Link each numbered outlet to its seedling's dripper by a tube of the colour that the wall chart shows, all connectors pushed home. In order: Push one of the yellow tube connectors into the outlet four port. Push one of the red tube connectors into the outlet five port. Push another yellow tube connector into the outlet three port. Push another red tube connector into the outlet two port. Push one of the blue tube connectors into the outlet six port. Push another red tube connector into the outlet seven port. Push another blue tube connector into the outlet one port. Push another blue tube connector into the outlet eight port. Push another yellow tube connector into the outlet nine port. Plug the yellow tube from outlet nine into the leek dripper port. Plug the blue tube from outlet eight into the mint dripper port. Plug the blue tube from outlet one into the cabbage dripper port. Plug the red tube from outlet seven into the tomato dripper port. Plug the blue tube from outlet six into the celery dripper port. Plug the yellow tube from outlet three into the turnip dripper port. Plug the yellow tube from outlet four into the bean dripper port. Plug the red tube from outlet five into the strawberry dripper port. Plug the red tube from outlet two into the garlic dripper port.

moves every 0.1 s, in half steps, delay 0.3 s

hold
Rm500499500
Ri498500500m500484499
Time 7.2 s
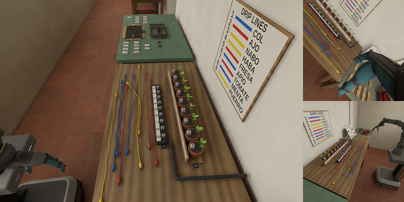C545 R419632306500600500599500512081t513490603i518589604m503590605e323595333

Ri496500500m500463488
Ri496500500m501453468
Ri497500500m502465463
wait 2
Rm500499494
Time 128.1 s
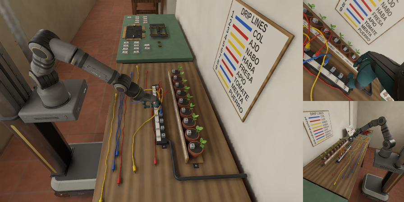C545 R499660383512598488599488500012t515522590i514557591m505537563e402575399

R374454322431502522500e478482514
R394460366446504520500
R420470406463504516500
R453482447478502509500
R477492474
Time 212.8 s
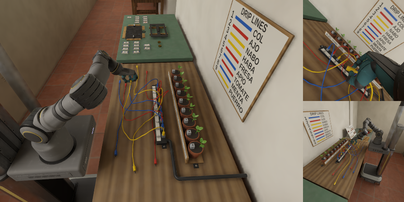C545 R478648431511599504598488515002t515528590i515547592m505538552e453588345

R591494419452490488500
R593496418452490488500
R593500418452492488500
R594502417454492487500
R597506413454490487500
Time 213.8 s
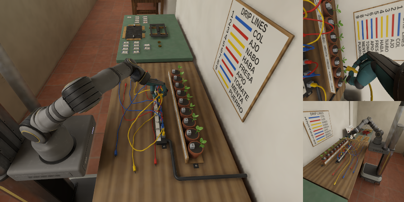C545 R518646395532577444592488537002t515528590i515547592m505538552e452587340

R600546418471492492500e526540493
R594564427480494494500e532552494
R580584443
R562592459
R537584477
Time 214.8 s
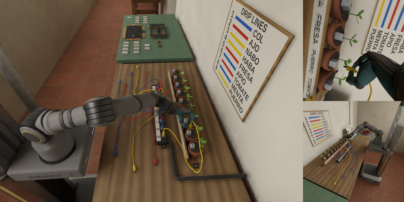C545 R548668371540556428589493544002t516528590i515547592m505538552e461604339

Rt500505498
hold
hold
hold
hold
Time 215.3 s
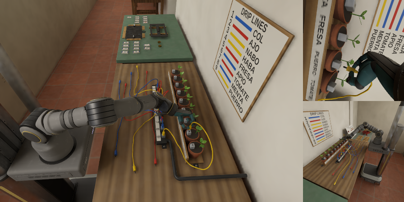C545 R548669371540557428589493544003t514527590i515548592m505538552e462604339

R499500498
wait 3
R500504500495500496500
R500510500490500492500
R500514500490500492500
R499514498
R499514498
R500514500
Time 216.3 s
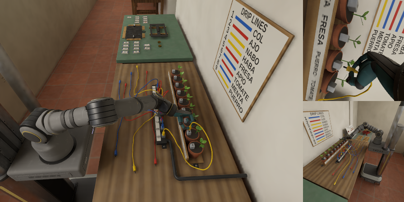C545 R548671371542552426589492545003t514527590i515548592m505538552e462606341

hold
Rt501506498i501494497
Rt502507497i502493496
Rt502508497i502492496
Rt502509496i502491495
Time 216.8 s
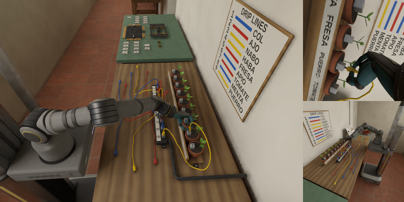C545 R548672371543551425589491545003t514527590i515548591m505538552e463607342

Rt502510495i501490494
Rt502511495i500489493
hold
hold
Ri499488493
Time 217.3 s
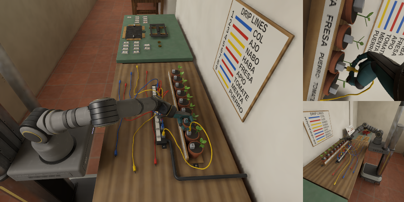C545 R549672371543551426589491545002t514528590i519548591m505538552e463607342

hold
hold
hold
hold
hold
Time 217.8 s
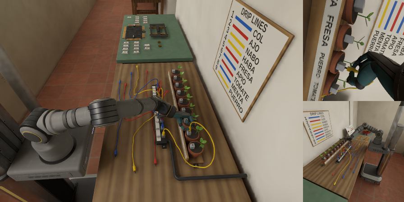C545 R548673371543551426589491545002t514528590i515547591m505538552e463607342

hold
R498506497502500496500t504513494i503488493
R498510497506500494500t505518490i504484489
R498514497507500493500t505519489i504483488
R498516497i504482488e503512489
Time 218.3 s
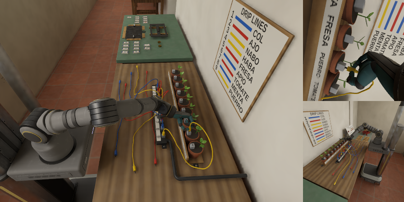C545 R548673371543551426589491545002t514528590i515547591m505538552e463607342

R498518497503492498500
R499520498502484499500
R499520498502478499500
R501522497501476502500
R500520496501476502500t504518489
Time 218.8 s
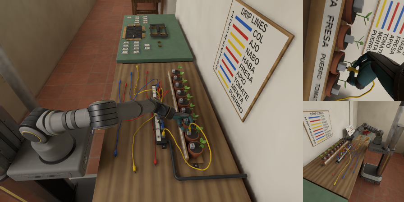C545 R548674371549552430586485549002t513529590i515548591m505538552e463608339

R500520496499478503500
R498518497499484503500
hold
hold
hold
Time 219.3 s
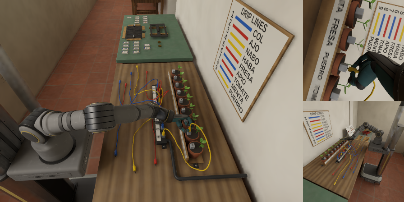C545 R549675371558552437578485560001t511529589i515548591m505538552e461605335

hold
R499504498t504514493i503485491
R499500498t502505498i501494498
Rt500499500i500500501
R497500499t500499500i500501500
R486488511t500498499i500501499
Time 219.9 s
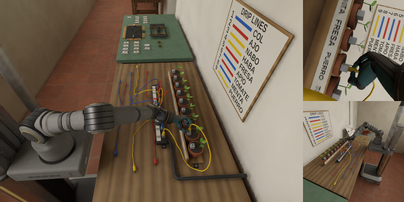C545 R549675371559552438578485561001t511529590i516548592m505538552e461605334

R471468525t500498500i500502499
R461432532t500494500i499506499m500500502e478452499
R456402528t502495501i499507500m500499505e466434495
R456382523507502503500i499505500e453422489
R451378531516504507500t503499501m500500505e448420492
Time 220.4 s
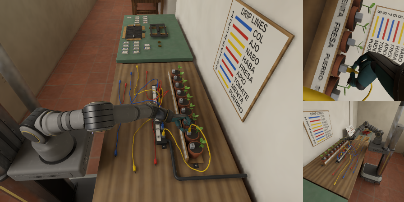C545 R546672374559553438578486561006t511526589i515551592m505538552e460601335

R441394549525506510500m500500505
R430414570530508514500
R420440588533508515500m500499503
R414460596537510517500e485478521
R412474600539510518500m500500501e495490522
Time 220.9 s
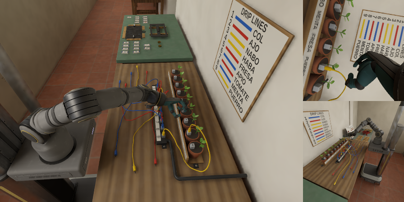C545 R535650382555560443579483559012t514522591i514557592m505537560e450586334

R412482600541510517500e500498523
R413486599541510517500e504500526
R413490599542510518500e506504529
R415490598543510520500e509506530
R417492597543510520500e510508531
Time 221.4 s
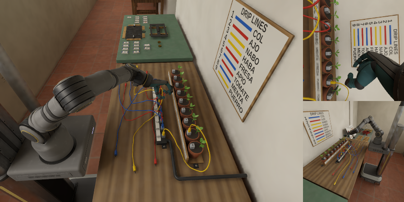C545 R517643403544580459585478547012t514522591i514557592m505537562e448583339

R417494594543510520500e511510533
R416496593544512517500e511512536
R418498592544510517500
R418500592544510517500
R420504590543510520500
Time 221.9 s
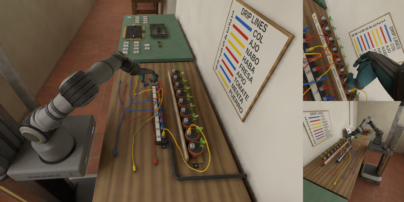C545 R498642424530594483591477534012t514522591i514557592m505537562e450584346

R418508592543510520500
R418514592545510519500
R418518592544510517500e510528553
R418526592544510517500e510534557
R418532592544510517500
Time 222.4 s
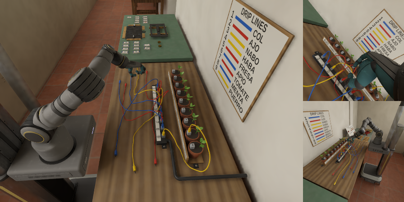C545 R480643445516598512596482519012t514522591i514557592m505537562e451588355

R420544590545510519500
R420556588545510519500
R425572580542510518500
R431586574541508517500e500568568
R438600567538508516500e501580566
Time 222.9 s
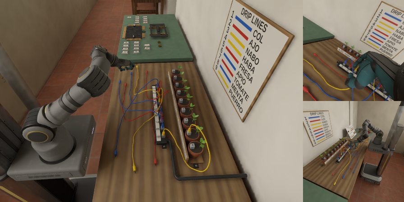C545 R463649465506591541599490507012t514522591i514557592m505537562e453595368

R446612560538508516500
R451618554536508515500
R458620550532508513500
R467620545524504508500
R476616537
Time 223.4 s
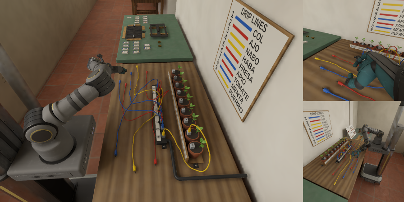C545 R449669482500576565600501499012t514522591i514557592m505537562e452611382

R488598526e477574535
R495574518e478554525
R501542509e489534512
hold
hold
